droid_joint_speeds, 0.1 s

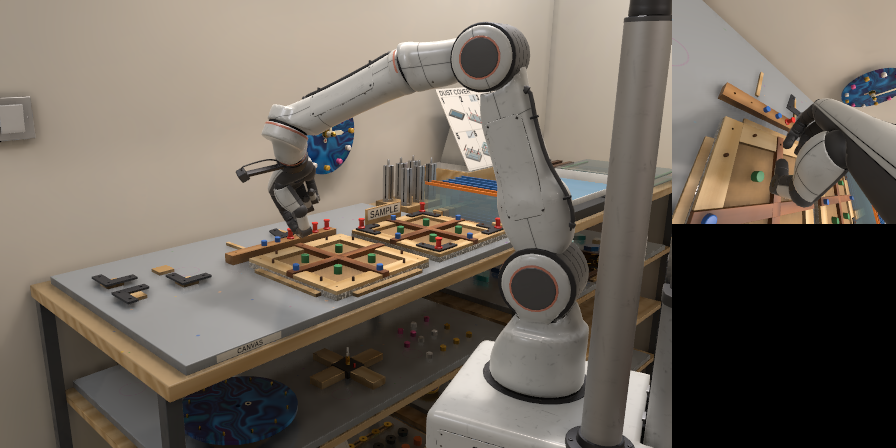R joints 3 11 103 -60 63 37, 617 -150 922, -22 -22 -95, 77 -64 -3, 10, tips 24 44 154, 25 89 156, 9 61 105, -14 57 93, -31 56 84. Torso joints 380. Base. Camera -116 979 1312, 48 -84 -26, -87 -49 -1

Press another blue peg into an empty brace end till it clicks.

[0.17, 0.50, -0.56, 0.50, -0.64, -0.89, 0.93, 0.000, 0.000, 0.000, 0.000, 0.000, 0.000, 0.000, 0.000, 0.000, 0.000, 0.000, 0.000, -0.003, -0.011, 0.002, 0.000, 0.000, 0.000, 0.00]
